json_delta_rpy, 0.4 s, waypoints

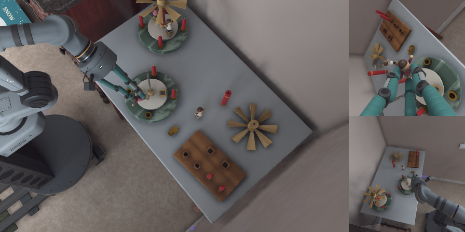R 461 -305 166, 27 -65 -71, -95 -5 -32, 25. Camera 323 -652 1051, 20 23 -95, 77 -63 0

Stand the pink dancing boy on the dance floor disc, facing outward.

{"arm": {"position": {"x": 13.8, "y": 45.2, "z": -26.2}, "rotation": {"roll": -4.5, "pitch": 26.5, "yaw": 17.3}, "grip": 0.15}}
